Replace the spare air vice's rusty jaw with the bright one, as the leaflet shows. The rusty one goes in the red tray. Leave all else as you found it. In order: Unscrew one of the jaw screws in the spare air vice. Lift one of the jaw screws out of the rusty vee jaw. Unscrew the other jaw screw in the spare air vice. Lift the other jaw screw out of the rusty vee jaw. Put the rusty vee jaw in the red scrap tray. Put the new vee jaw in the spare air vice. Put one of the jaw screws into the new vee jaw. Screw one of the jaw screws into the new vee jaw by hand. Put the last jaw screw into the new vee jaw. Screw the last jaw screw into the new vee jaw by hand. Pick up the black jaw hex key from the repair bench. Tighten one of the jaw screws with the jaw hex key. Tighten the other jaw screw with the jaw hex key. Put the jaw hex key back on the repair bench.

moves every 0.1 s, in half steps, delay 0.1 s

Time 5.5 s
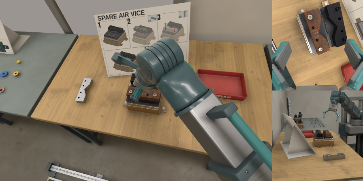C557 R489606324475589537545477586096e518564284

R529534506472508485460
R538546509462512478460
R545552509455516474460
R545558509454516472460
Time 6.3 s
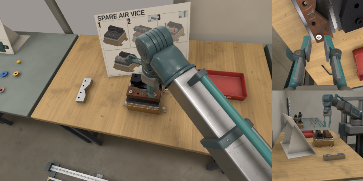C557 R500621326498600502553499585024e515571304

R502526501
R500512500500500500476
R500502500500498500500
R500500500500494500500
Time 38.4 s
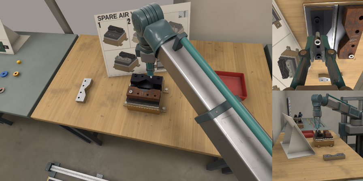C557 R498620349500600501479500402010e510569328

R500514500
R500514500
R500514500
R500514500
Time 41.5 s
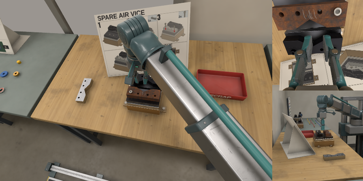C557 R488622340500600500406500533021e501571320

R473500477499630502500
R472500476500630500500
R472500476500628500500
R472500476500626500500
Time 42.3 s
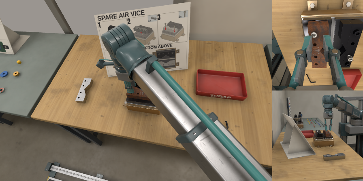C557 R477623332500600500533500594021e492572312

R496528498
R500520500
R500510500500500500479
R500502500500496500500
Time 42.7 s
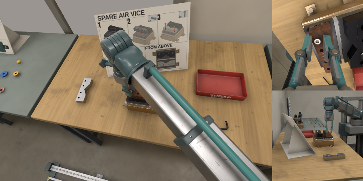C557 R477627331500600500546500589021e492575312

R500500500500494500500
R500500500
hold
hold
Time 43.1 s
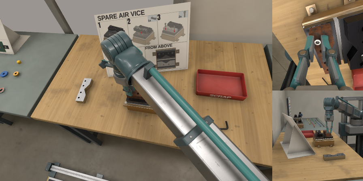C557 R477627331500600500544500590012e492576312

hold
hold
R500500500500454500500
R500500500500408500500
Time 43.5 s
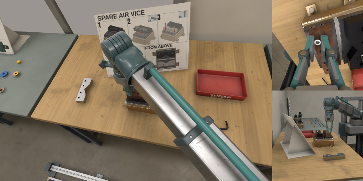C557 R477627331500600500544500590011e492576312

R500500500500372500500
R500500500500364500500
R500500500500364500500
R500500500500364500500
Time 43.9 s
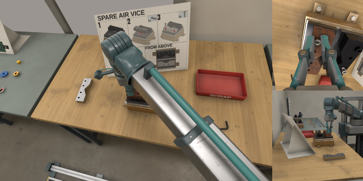C557 R477627331500600500471500596011e492576312

R500500500500364500500
R500500500500364500500
R500500500500364500500
R500500500500364500500
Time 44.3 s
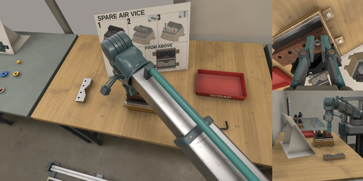C557 R477627331500600500415500553011e492575312

R500500500500362500500
R499500502500362500500
R499500502498364499500
R499500502500364500500
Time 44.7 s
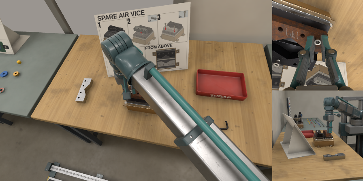C557 R477627331500600500404500473011e492575312

R500500500500364500500
R500500500500364500500
R500500500500364500500
R500500500500364500500
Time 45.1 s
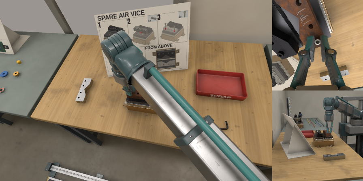C557 R477627331500600500464500407011e492575312

R500500500500364500500
R500500500500364500500
R500500500500362500500
R500500500500362500500
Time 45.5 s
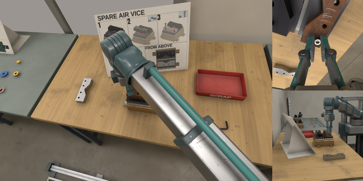C557 R477627331500600500534500406010e491575312

R500500500500364500500
R500500500500364500500
R500500500500364500500
R500500500500370500500
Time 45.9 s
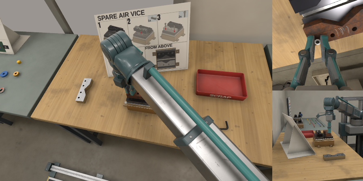C557 R477627331501600500596500472010e491575312

R500500500500410500500
R500500500500454500500
hold
hold
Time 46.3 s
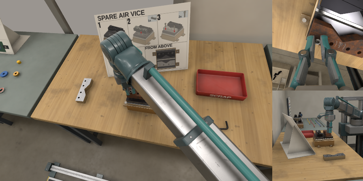C557 R477627331500600500598500521010e492575312

hold
R500500500500496500510
R500500500500500500500
R500500500500536500500
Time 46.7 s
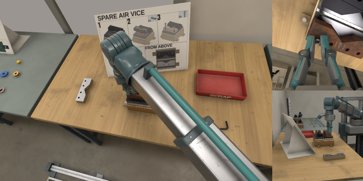C557 R477626331500600500597500523012e492575312

R500502500500582500500
R500500500500614500500
R500500500500626500500
R500500500500628500500
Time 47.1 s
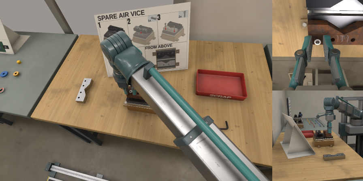C557 R477627331500600500597500476021e492575312

R500500500500628500500
R500500500500628500500
R500500500500628500500
R500500500500628500500
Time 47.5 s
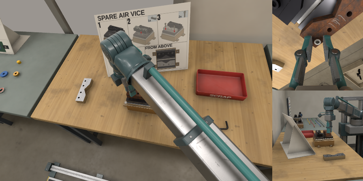C557 R477627331500600500552500415021e492575312

R500500500500628500500
R500500500500628500500
R500500500500628500500
R500500500500628500500
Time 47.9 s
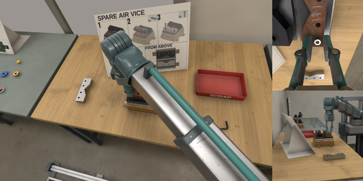C557 R477627331500600500477500403021e492575312

R500500500500628500500
R500500500500628500500
R499500502500628500500
R500500500500628500500
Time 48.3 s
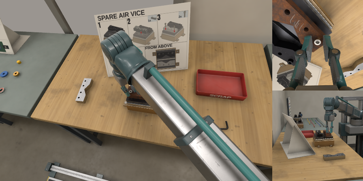C557 R477627331500600500415500447021e492575312

R500500500500628500500
R500500500500628500500
R500500500500628500500
R500500500500628500500
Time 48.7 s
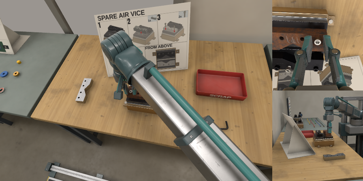C557 R477627331500600500402500521021e492575312

R500500500500628500500
R500500500500628500500
R500500500500628500500
R500500500500628500500
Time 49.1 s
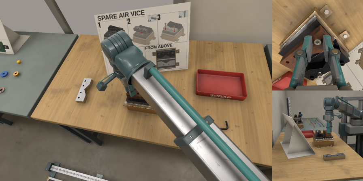C557 R477627331500600500445500584021e492575312

R500500500500628500500
R500500500500628500500
R500500500500620500479
R500500500500582500500
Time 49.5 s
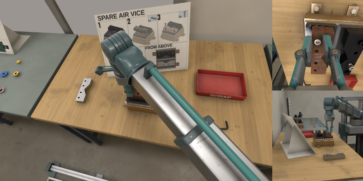C557 R477627331500600500528500596021e492575312

R500500500500530500500
R500500500500462500500
R500500500500408500500
R500500500500376500500
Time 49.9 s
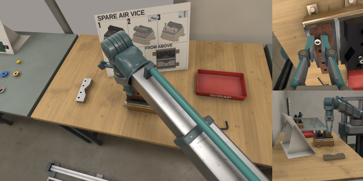C557 R477627331500600500522500598011e492575312

R500500500500366500500
R500500500500364500500
R500500500500364500500
R500500500500364500500
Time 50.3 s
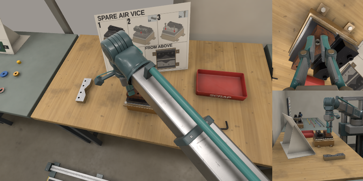C557 R477626331500600500453500588010e492575312

R500500500500364500500
R500500500500362500500
R500500500500362500500
R500500500500364500500
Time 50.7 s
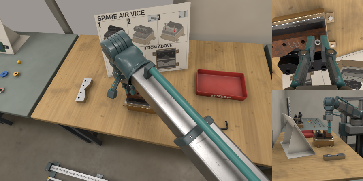C557 R477626331500600500403500524010e492575312

R500500500500364500500
R500500500500364500500
R500500500500364500500
R500500500500364500500
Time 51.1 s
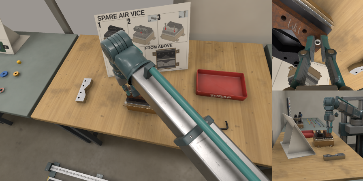C557 R477626331500600500416500445010e492575312

R500500500500364500500
R500500500500364500500
R500500500500362500500
R500500500500362500500
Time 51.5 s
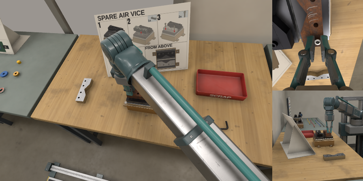C557 R477626331500600500483500401010e492575312

R500500500500364500500
R500500500500364500500
R500500500500364500500
R500500500500364500500
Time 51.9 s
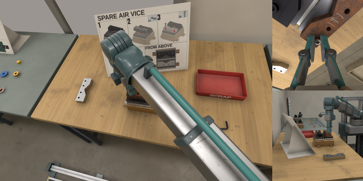C557 R477626331500600500562500421010e492575312

R500500500500364500500
R500500500500364500500
R500500500500370500500
R500500500500408500500
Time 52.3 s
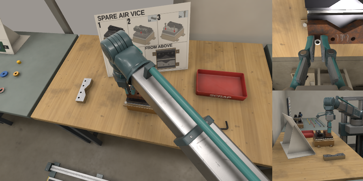C557 R477626331500600500600500492010e492575312

hold
hold
hold
hold
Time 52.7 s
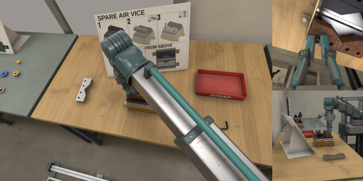C557 R477626331500600500598500522010e492575312

R500500500500496500510
R500500500500500500500
R500500500500536500500
R500502500500582500500
R500500500500614500500
